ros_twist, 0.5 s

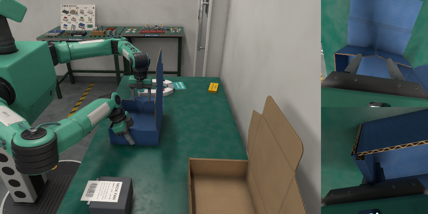R 569 -135 23, 37 0 -93, 3 100 1, 10. L 582 121 88, -2 0 -100, 100 -1 -2, 68. Base. Camera 739 -917 687, -5 85 -53, 100 5 -1

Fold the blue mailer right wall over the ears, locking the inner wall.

right_twist: {linear: {x: 0.001, y: -0.001, z: 0.043}, angular: {x: 0.01, y: 0.00, z: 0.00}}
right_gripper: {position: 0.000}
left_twist: {linear: {x: 0.001, y: 0.000, z: -0.001}, angular: {x: 0.00, y: 0.00, z: 0.00}}
left_gripper: {position: 0.070}
cmd_vel: {linear: {x: 0.000, y: 0.000}, angular: {z: 0.002}}
